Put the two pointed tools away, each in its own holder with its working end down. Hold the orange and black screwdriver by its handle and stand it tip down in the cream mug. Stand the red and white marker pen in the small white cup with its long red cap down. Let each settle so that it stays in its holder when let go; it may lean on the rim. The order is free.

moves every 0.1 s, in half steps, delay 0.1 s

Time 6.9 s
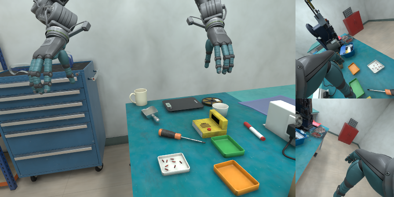C521 R435529376507599489478491403096t515488623i521606624m504606625r487607622e386467479 L556530405493600495494504600096t515512623i521394624m504394625r487393622e590487518

B503510483
B502505491
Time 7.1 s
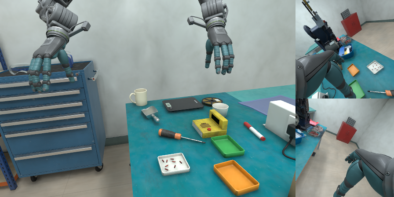C521 R433529379507599489475491404096t515488623i521606624m504606625r487607622e388467485 L555530404493600495498504600096t515512623i521394624m504394625r487393622e594487515

hold
hold
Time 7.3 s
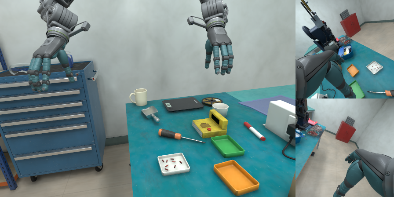C521 R432529380507599489474491404096t515488623i521606624m504606625r487607622e389467486 L555530403493600495499504600096t515512623i521394624m504394625r487393622e595487513

hold
hold
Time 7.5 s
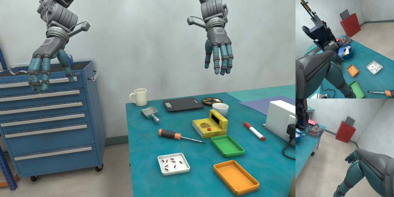C521 R432529380507599489474491404096t515488623i521606624m504606625r487607622e389467486 L555530403493600495499504600096t515512623i521394624m504394625r487393622e595487513

hold
R500508500e500508500 L500508500e500508500
R500520500e500520500 L500520500e500520500
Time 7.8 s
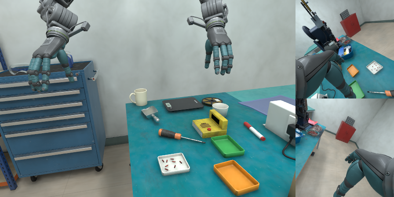C521 R432529380507599489474491404096t515488623i521606624m504606625r487607622e389467486 L555530403493600495499504600096t515512623i521394624m504394625r487393622e595487513

R500532500e500532500 L500532500e500534500
R500542500e502542500 L500542500e500540500
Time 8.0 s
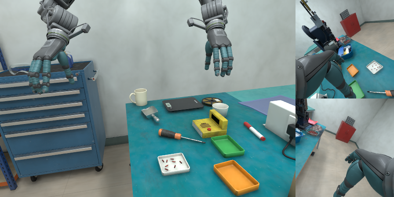C521 R432531380507599489474491404096t515488623i521606624m504606625r487607622e389469486 L555532403493600495499504600096t515512623i521394624m504394625r487393622e595489513

R500552500e504546501 L500552500e498544502
R500552502e504544501 L500550500e498542502
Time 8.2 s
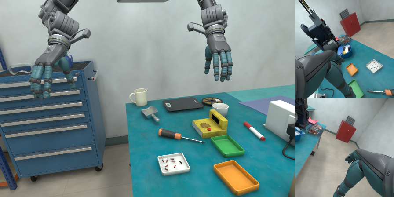C521 R432536380507599489474491404096t515488623i521606624m504606625r487607622e389474486 L555537403493600496499504600096t515512623i521394624m504394625r487393622e595493513

R500544502e502542500 L498544500e500540500
R500540500e500540500 L498540500e500540500
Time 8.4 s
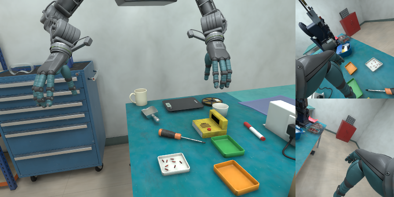C521 R432542380507599489474491404096t515488623i521606624m504606625r487607622e389479486 L555543403493600496499504600096t515512623i521394624m504394625r487393622e595498514

R500540500e500540500 L500540500e500540500
R500536500e498538500 L500536500e500540500
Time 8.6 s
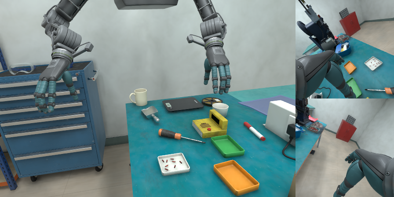C521 R432546380507599489474491404096t515488623i521606624m504606625r487607622e389483487 L555547403493600495499504600096t515512623i521394624m504394625r487393622e595503514

R500538500e500540500 L500538500e500540500
R500538500e500540500 L500538500e500540500
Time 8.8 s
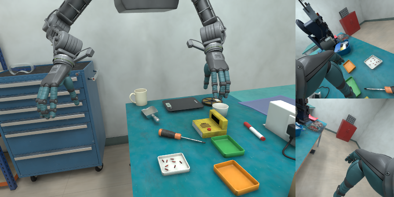C521 R432551380507599489474491404096t515488623i521606624m504606625r487607622e389487487 L555552403493600496499504600096t515512623i521394624m504394625r487393622e595507514

R502538500e500540500 L500538500e500540500
R500538500e498540500 L500538500e500540500
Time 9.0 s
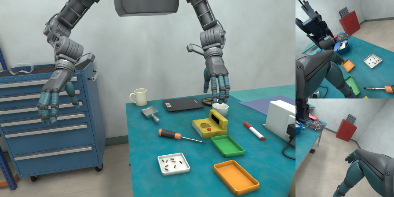C521 R432555380507599489474491404096t515488623i521606624m504606625r487607622e389492487 L555556403493600495499504600096t515512623i521394624m504394625r487393622e595511514

R500538500e498540500 L500538500e502540500
R500534500e496538499 L500532500e502540498
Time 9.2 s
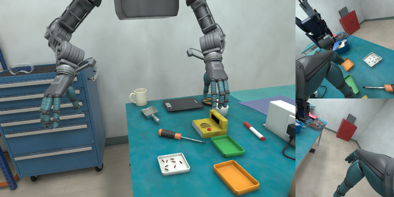C521 R432559380507599489474491404096t515488623i521606624m504606625r487607622e389496487 L555560403493600495499504600096t515512623i521394624m504394625r487393622e595516514

R500522500e496528499 L500522500e502532498
hold
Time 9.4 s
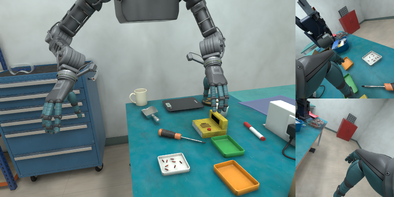C521 R432563380507599489474491404096t515488623i521606624m504606625r487607622e389500486 L555564403493600496499504600096t515512623i521394624m504394625r487393622e595520513

hold
hold
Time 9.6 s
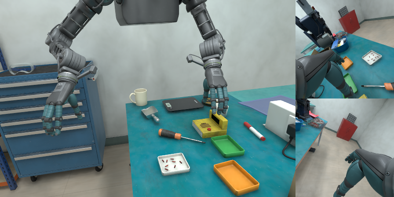C521 R432564380507599489474491404096t515488623i521606624m504606625r487607622e389502486 L555565403493600495499505600096t515512623i521394624m504394625r487393622e595522513

hold
R500502500
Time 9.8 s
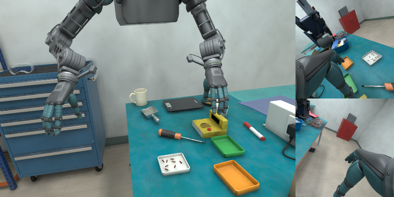C521 R432564380507599489474491404096t515488623i521606624m504606625r487607622e389502486 L555565403493600495499504600096t515512623i521394624m504394625r487393622e595522513

L502502500500498500500t500494501i500506501m500507500r500507500
L512500502500488500500t500489501i500512501m500512500r500512500
L522500504500474500500t500487501i500514501m500512500r500512500
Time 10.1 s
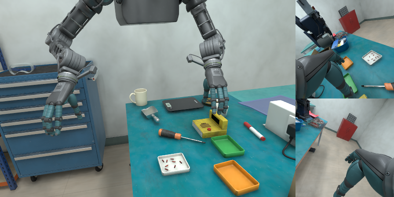C521 R432564380507599489474491404096t515488623i521606624m504606625r487607622e389502486 L555565403493600495498504600096t515510624i521396625m504396625r487395622e595522513

L534502506500460500500t500488500i500511500m500512500r500512500
L545504508498452500500t500488500i500511500m500512500r500512500
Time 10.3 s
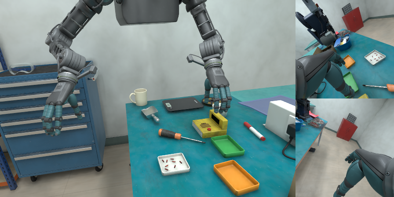C521 R432564380507599489474491404096t515488623i521606624m504606625r487607622e389502486 L558565404493600495489504599080t515501624i521407626m504405625r488404622e594523515

L557504510498444500500t500488500i500511500m500512500r500512500
L565506513498440500500t500488500i500511500m500512500r500512500
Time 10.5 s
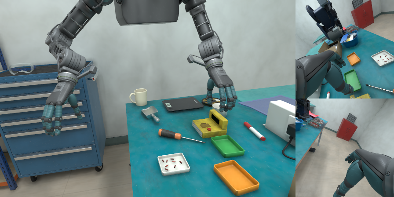C521 R432564380507599489474491404096t515488623i521606624m504606625r487607622e389502486 L562565404494600493471505596066t515494624i521413626m504413625r488412622e591525517

L571510514498440500500t500499500i500500499m500501500r500506500e482508509
L575514514498438500500t500491499i500505499m500502499r500505500e504500499
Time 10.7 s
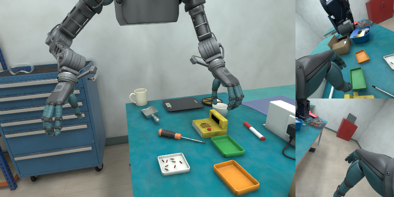C521 R432564380507599489474491404096t515488623i521606624m504606625r487607622e389502486 L570566405495600491450505587051t515486625i521421626m504420625r488420622e588526518

L581518513496438501500t500497500i500504500m500504500e503498494
L581522513496440501500t500496500m500505500e495500493
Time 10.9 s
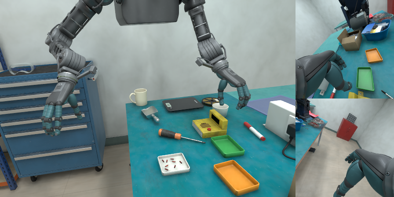C521 R432564380507599489474491404096t515488623i521606624m504606625r487607622e389502486 L578568407497599490432505573049t515485624i521421625m504420625r488423622e588526519

L579534515495440503500t500498500i500501500m500501500e504494487
L579542511495438503500t501486498i500507499m500503499e508492479
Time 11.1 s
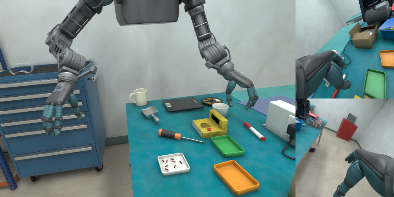C521 R432564380507599489474491404096t515488623i521606624m504606625r487607622e389502486 L587570408499599488417506555041t515481624i521425625m504424625r488425622e587526518

L579554511495438503500t500499500i500501500m500501500e507490471
L569566510495442503500t500504500i500499500e497490467
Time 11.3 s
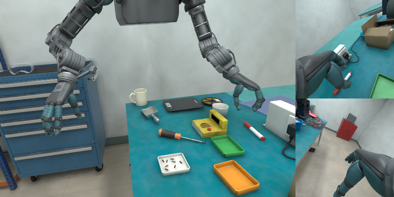C521 R432564380507599489474491404096t515488623i521606624m504606625r487607622e389502486 L596575410500599486406505534036t515477624i521427625m504425625r488425622e588525516

L556576505495454503500t499507501
L536578500495466503500
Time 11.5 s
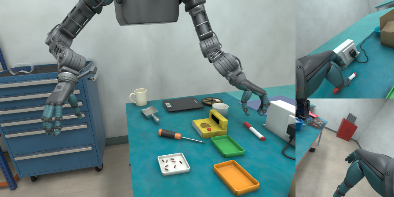C521 R432564380507599489474491404096t515488623i521606624m504606625r487607622e389502486 L604582411502599484401504512036t515478624i521427625m504426625r488425622e588524512

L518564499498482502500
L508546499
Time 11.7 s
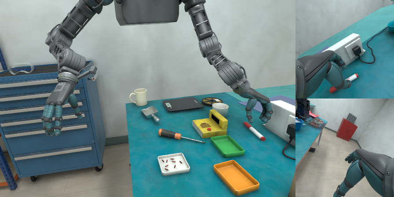C521 R432564380507599489474491404096t515488623i521606624m504606625r487607622e389502486 L608590411503598483400502498039t515481624i521426625m504425625r488425622e586524508

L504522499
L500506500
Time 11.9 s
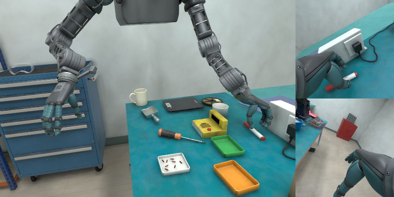C521 R432564380507599489474491404096t515488623i521606624m504606625r487607622e389502486 L609596410503598483400502496040t515481624i521426625m504425625r488425622e584523506

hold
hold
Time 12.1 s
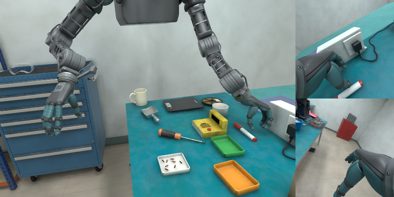C521 R432564380507599489474491404096t515488623i521606624m504606625r487607622e389502486 L609596410503598483400502496040t515481624i521426625m504425625r488425622e584523506

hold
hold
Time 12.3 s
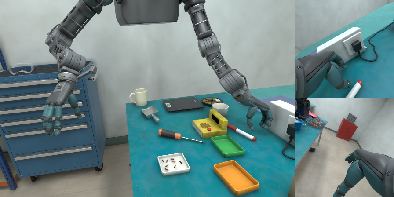C521 R432564380507599489474491404096t515488623i521606624m504606625r487607622e389502486 L609596410503598483400502496040t515481624i521426625m504425625r488425622e584523506

hold
L494496499500492502500
